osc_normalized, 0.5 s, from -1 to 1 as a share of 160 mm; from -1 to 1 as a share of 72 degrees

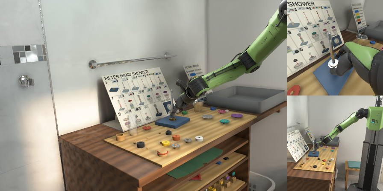R 358 -603 69, 50 -33 -80, -56 -83 0, 21, tips 15 22 124, 15 72 125, 7 44 63, -10 43 56. Base. Camera 914 514 427, -33 -92 -21, -93 35 -6

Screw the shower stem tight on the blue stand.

[0.012, 0.012, 0.006, 0.120, 0.078, -0.522, 0.88, 0.000, 0.000, 0.000, 0.000, 0.000, 0.000, 0.000, 0.000, 0.000, 0.000, 0.000, 0.000, 0.000, 0.000, 0.000]
